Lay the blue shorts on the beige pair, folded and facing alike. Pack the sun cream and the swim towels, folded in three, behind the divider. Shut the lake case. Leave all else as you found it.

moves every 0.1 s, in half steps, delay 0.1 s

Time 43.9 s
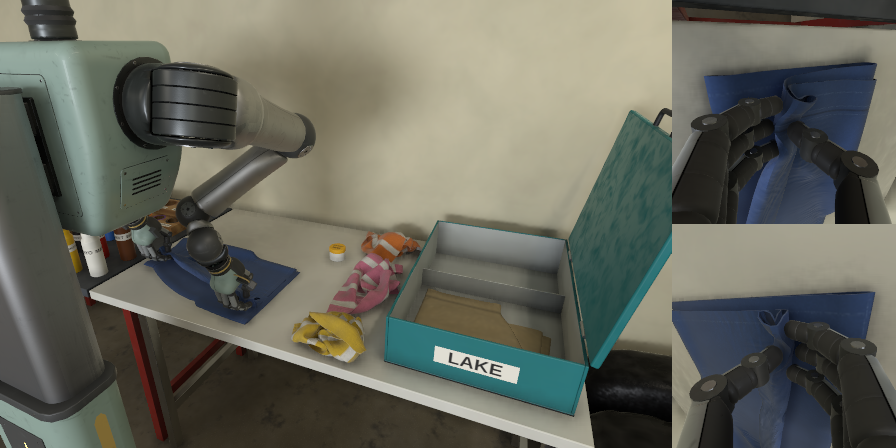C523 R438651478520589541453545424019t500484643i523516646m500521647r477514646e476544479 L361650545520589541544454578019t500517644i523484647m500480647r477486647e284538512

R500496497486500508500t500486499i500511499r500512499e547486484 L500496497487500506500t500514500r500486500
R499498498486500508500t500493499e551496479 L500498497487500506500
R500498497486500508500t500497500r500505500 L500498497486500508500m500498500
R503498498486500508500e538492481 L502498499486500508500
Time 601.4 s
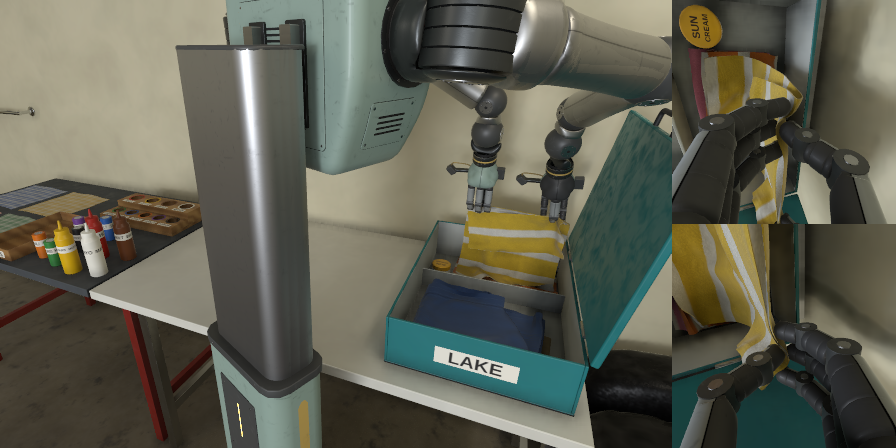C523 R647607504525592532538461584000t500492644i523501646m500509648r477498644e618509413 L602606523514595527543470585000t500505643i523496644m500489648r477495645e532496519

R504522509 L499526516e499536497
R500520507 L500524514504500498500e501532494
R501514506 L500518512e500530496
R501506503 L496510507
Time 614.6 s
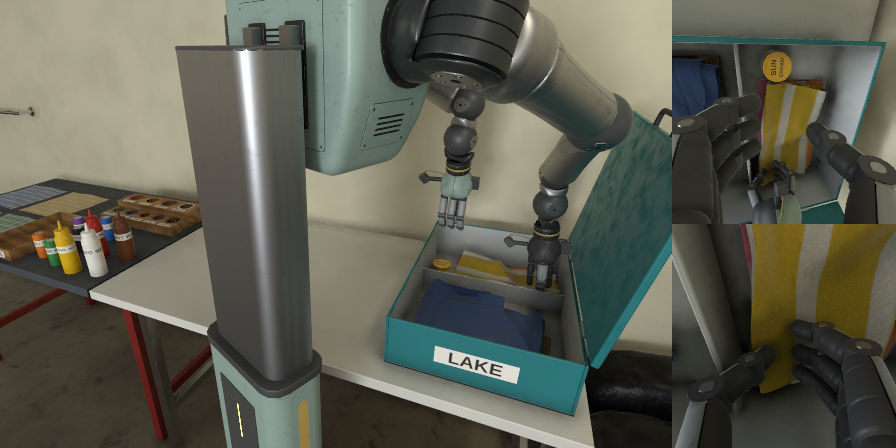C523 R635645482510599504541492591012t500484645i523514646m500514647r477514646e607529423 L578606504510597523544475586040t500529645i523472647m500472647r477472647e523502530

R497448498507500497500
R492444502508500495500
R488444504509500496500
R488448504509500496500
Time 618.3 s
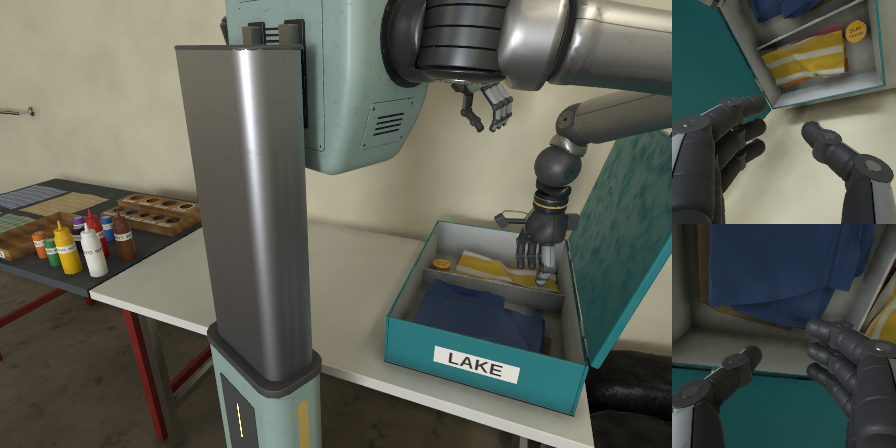C523 R603609435505600507515492599040t500471645i523528647m500528647r477528646e622506367 L593542503534593488442531575031t500525645i523476647m500476647r477476647e502472543

R480502460497492501500 L535454489486474492500
R481502458497492501500e494494472 L540454489486474492500
R481502458496494502500 L542456489485476493500
R483502459496494502500 L549456486488478493500e527486475
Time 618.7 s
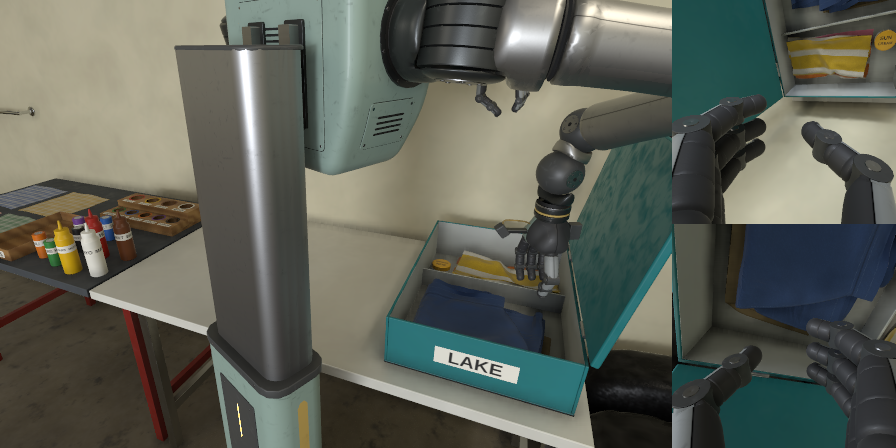C523 R599610425503600505509494599040t500471645i523528647m500528647r477528646e620506360 L602532501542590486430541558031t500525645i523476647m500476647r477476647e505471541

R485504460497492501500 L556456485490480494500
R487504461497494501500 L559460485490480494500
R484504462496494502500 L559464485490480494500
R484502462496494502500 L561464486490482494500
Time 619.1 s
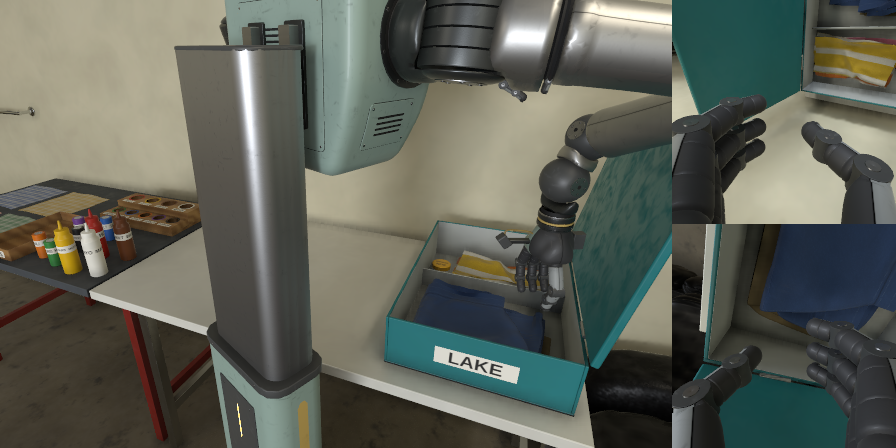C523 R596611416502600503504497600040t500471645i523528647m500528647r477528646e618505353 L615523498548587485424549542031t500525645i523476647m500476647r477476647e512468534

R485502463497494501500 L560464488492482495500
R486502465497494501500 L557466488492482495500
R488502467497494501500 L552468488492484495500
R489502472497496501500 L541474490493486496500
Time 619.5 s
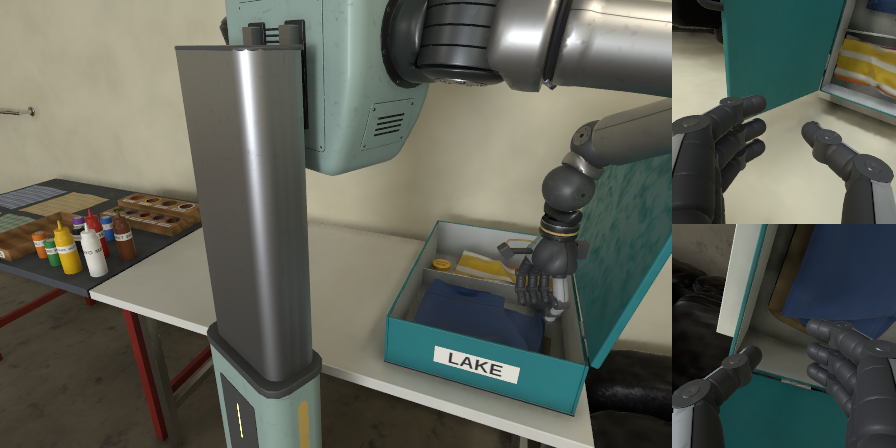C523 R593612408500600501500499600040t500471645i523528647m500528647r477528646e615505346 L629516495552584486420554527031t500525645i523476647m500476647r477476647e521466524

R489502479497496501500 L530480493496488495500
R495500490 L514490497498494496500
R497498498 L502496501
hold
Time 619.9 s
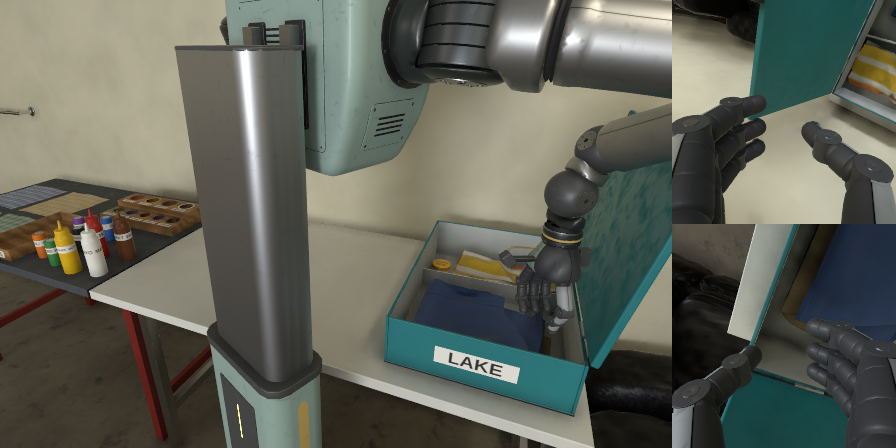C523 R592613403500600500497500600040t500471645i523528647m500528647r477528646e613505343 L637512493555582487420557519031t500525645i523476647m500476647r477476647e526465518

hold
hold
hold
hold
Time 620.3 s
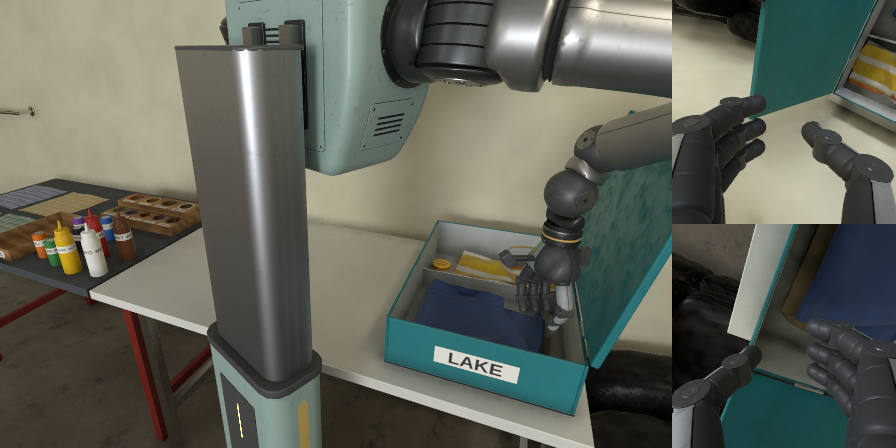C523 R592612403500600500497500600040t500471645i523528647m500528647r477528646e613505343 L637512493556582487420557518031t500525645i523476647m500476647r477476647e526465518

L494498499
R497500501
hold
hold
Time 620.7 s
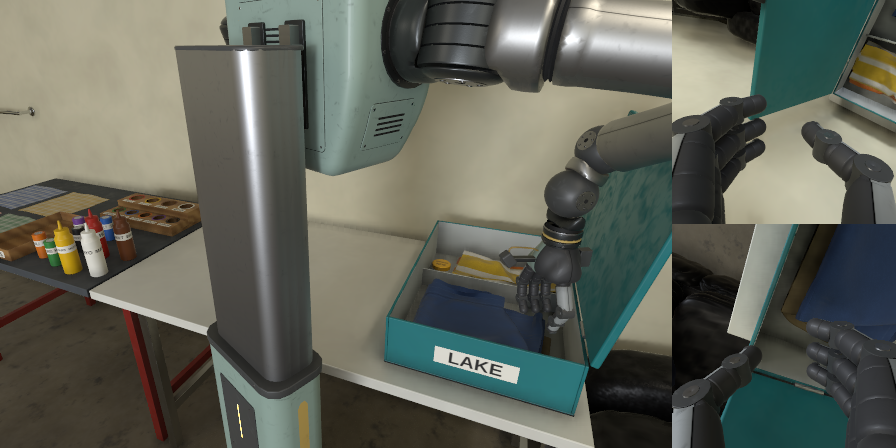C523 R592613403500600500497500600040t500471645i523528647m500528647r477528646e613505343 L637512493556582487420557519031t500525645i523476647m500476647r477476647e526465518

hold
B497500495
B491498481
B482497464
B475496451
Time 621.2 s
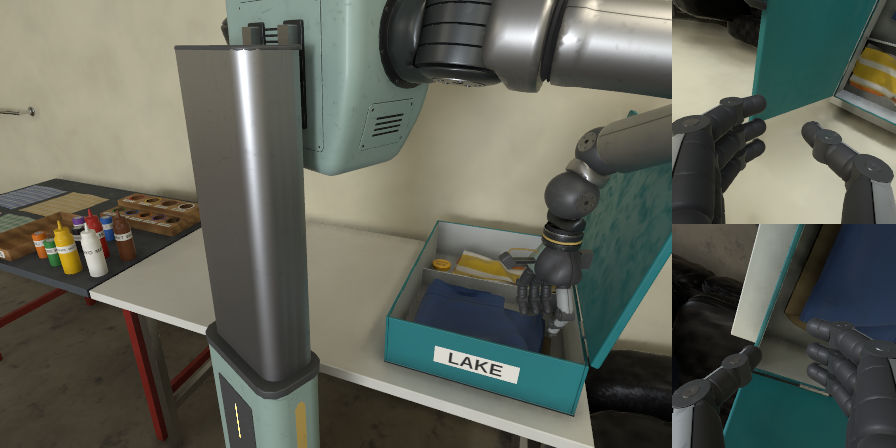C523 R591613400500600499499501600040t500471645i523528647m500528647r477528646e610505338 L638512489555582485420557520031t500525645i523476647m500476647r477476647e527465516

B473496446
B475496451
B482497464
B491498482
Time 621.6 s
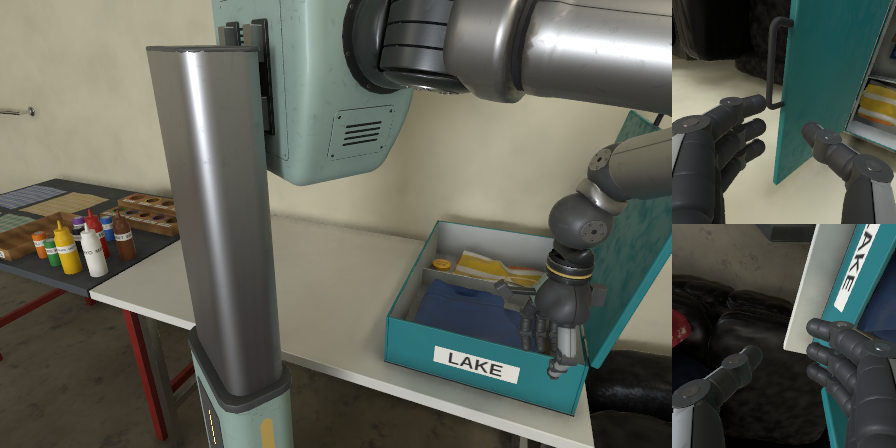C523 R579613374500600500514500599040t500471645i523528647m500528647r477528646e589505312 L639511453553582478425557533031t500525645i523476647m500476647r477476647e534465500

hold
hold
hold
hold
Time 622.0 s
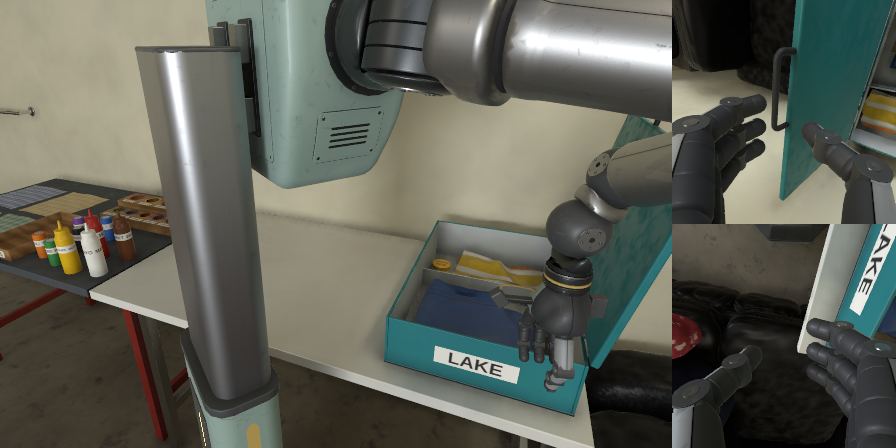C523 R577613371500600499517501598040t500471645i523528647m500528647r477528646e585505308 L640512450552582476425557534031t500525645i523476647m500476647r477476647e535465496

hold
hold
hold
hold
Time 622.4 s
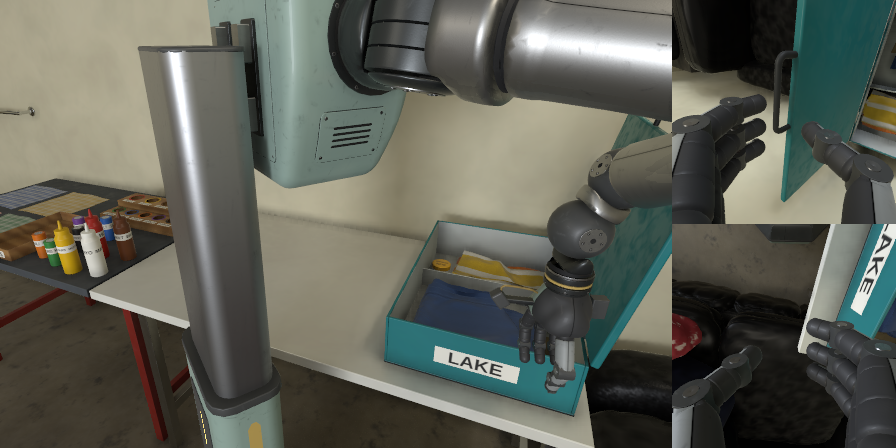C523 R576613370500600500518500598040t500471645i523528647m500528647r477528646e585505307 L639511448552582476426557535031t500525645i523476647m500476647r477476647e535465496

hold
L504506499
L508512490
L513518488
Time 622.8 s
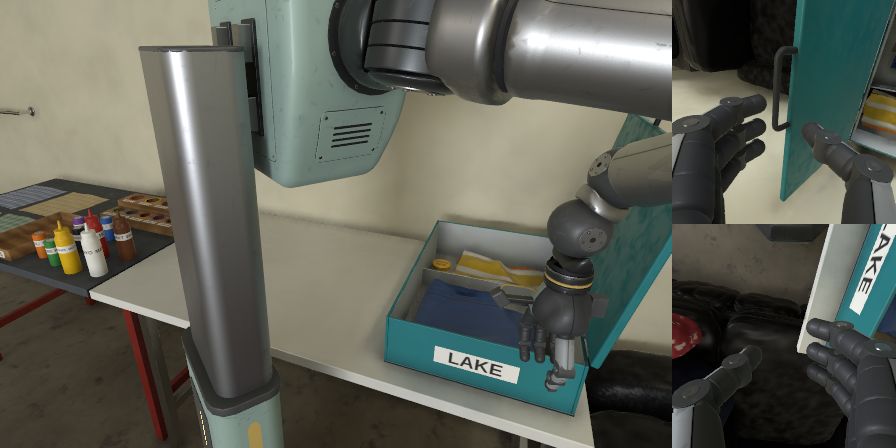C523 R577613371500600499517501598040t500471645i523528647m500528647r477528646e585505307 L640512449552582476425557534031t500525645i523476647m500476647r477476647e536466496

L519522490
L521524490
L519522494
L514518497
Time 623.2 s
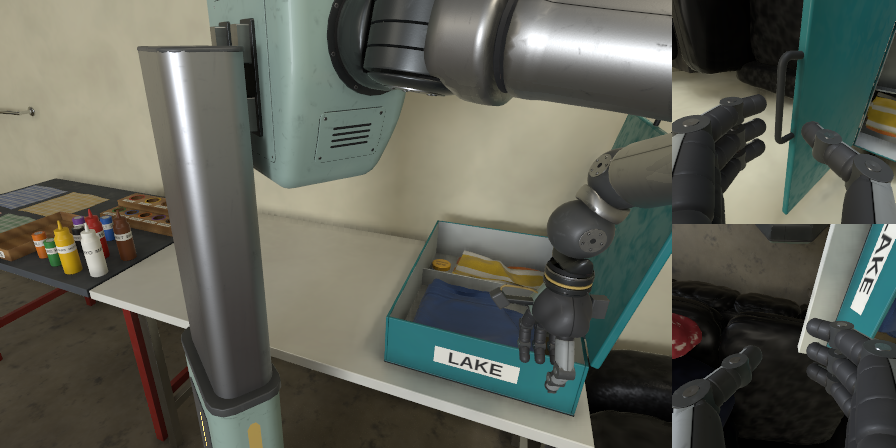C523 R577613370500600500518500598040t500471645i523528647m500528647r477528646e585505307 L645517446552582476426557535031t500525645i523476647m500476647r477476647e539468490

L508512495
L501506496
L496500499
hold
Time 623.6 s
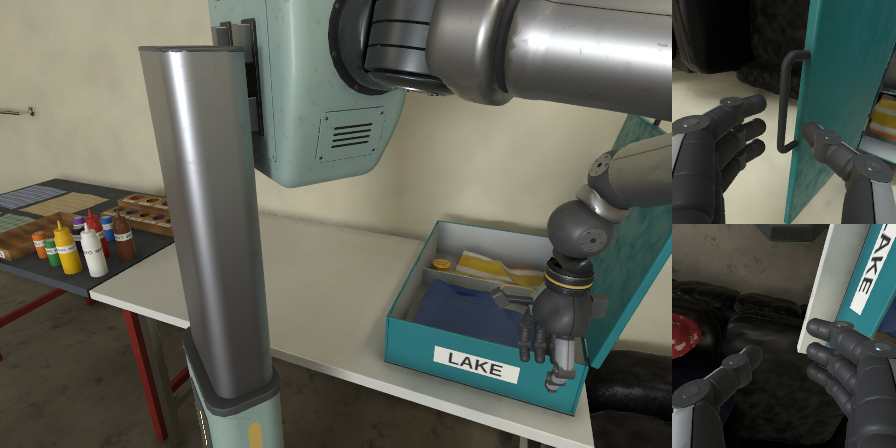C523 R577613370500600500517500598040t500471645i523528647m500528647r477528646e585505307 L648521445552582476425557535031t500525645i523476647m500476647r477476647e540470487

hold
L500506500
L506514496
L511522493
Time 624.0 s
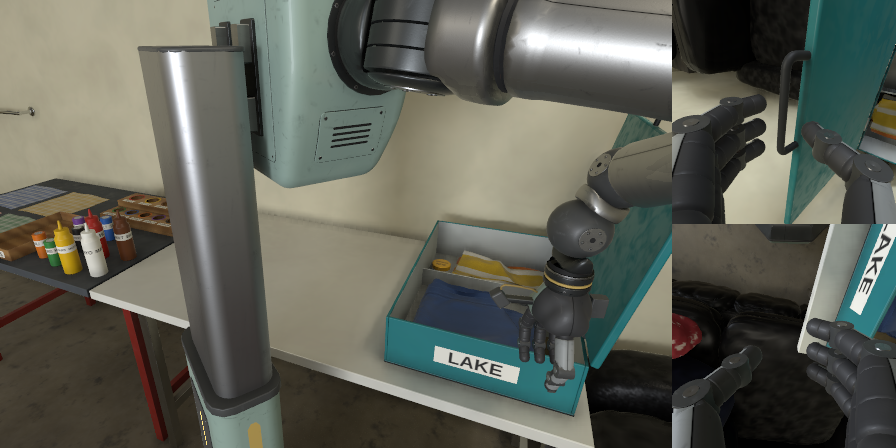C523 R577613370500600500517500598040t500471645i523528647m500528647r477528646e585505307 L648522445552582476426557535031t500525645i523476647m500476647r477476647e541471486

L513524492
L512526491
L510524495
R496498501 L508518496
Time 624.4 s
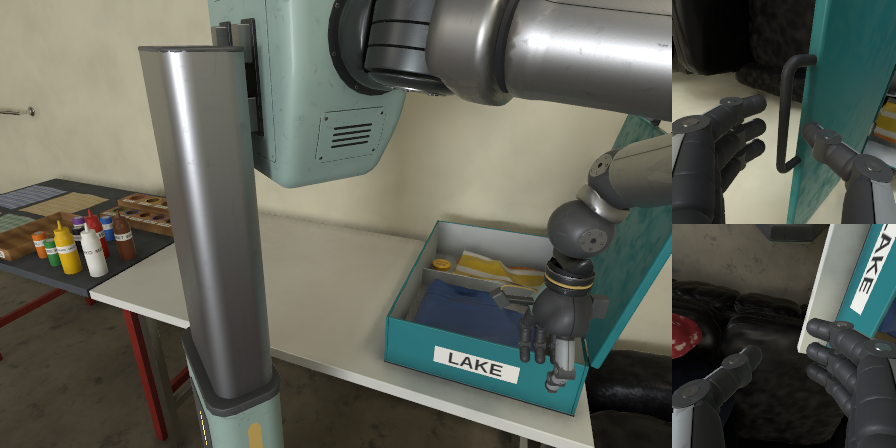C523 R577613370500600500518500598040t500471645i523528647m500528647r477528646e585505307 L652528443552582476425557535031t500525645i523476647m500476647r477476647e543474481

L503514497
L499508497
hold
Lt500502501
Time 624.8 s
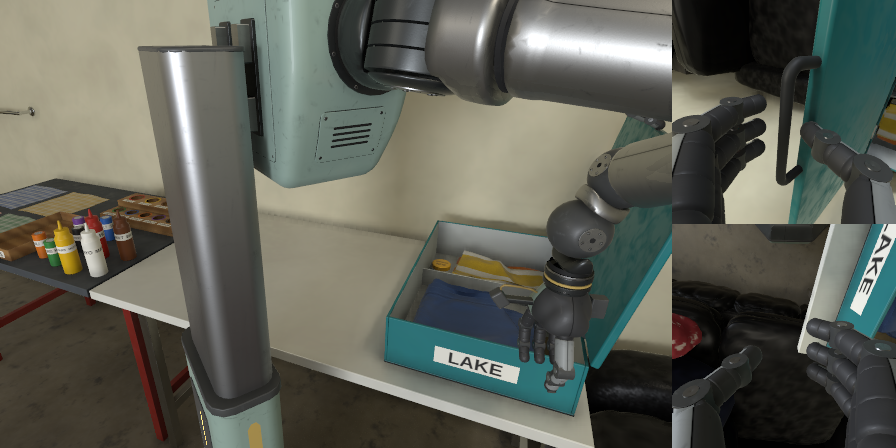C523 R577613370500600500517500598040t500471645i523528647m500528647r477528646e585505307 L654530442552582476426557535030t500524644i523476647m500476647r477476647e544476478

hold
Lt500500501i500502500m500503500r500502500
Lt500496501i500505500m500506500r500505500
hold
Lt500495500i500505500m500506500r500505500
Lt500495500i500505500m500506500r500505500
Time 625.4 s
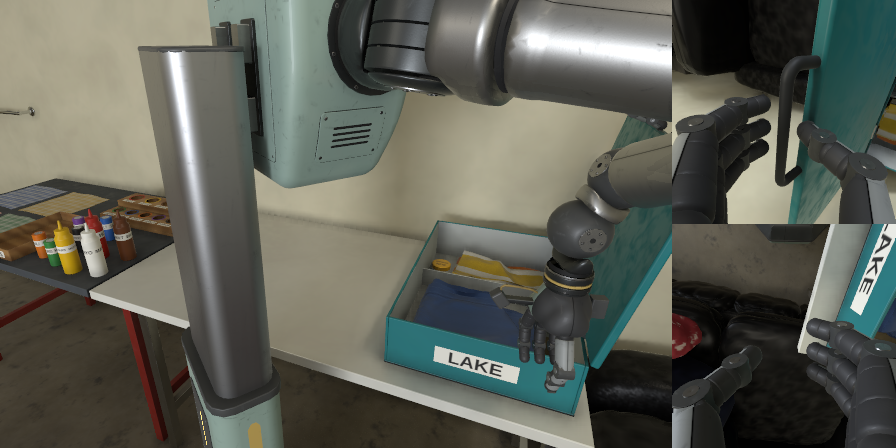C523 R577613370500600500517500598040t500471645i523528647m500528647r477528646e585505307 L654530442552582476426557535021t500520645i523480647m500481647r477480647e544476478

Lt500494500i500505500m500506500r500505500
Lt500495500i500505500m500506500r500505500
Lt500495500i500505500m500506500r500505500
Lt500495500i500505500m500506500r500505500
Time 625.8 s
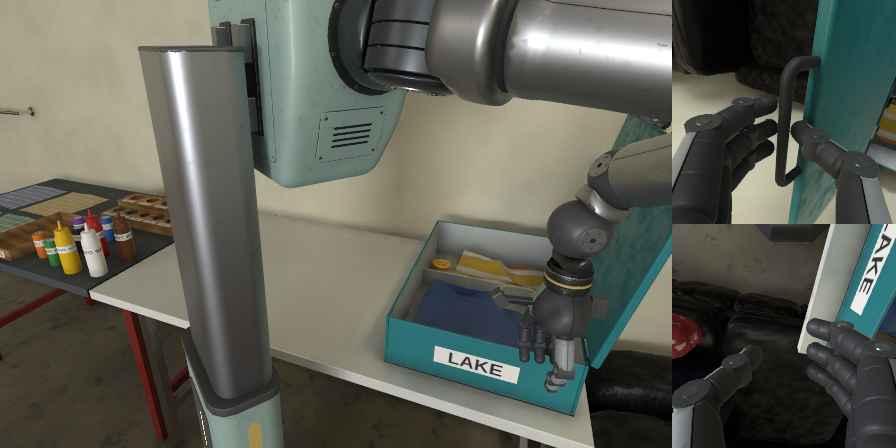C523 R577613370500600500517500598040t500471645i523528647m500528647r477528646e585505307 L654530442552582476426557535009t500515645i523486647m500488647r477486647e544476478

Lt500495500i500505500m500506500r500505500
Lt500495500i500505500m500506499r500505500
Lt500495500i500505500r500505500
Lt500499500i500505500r500505500
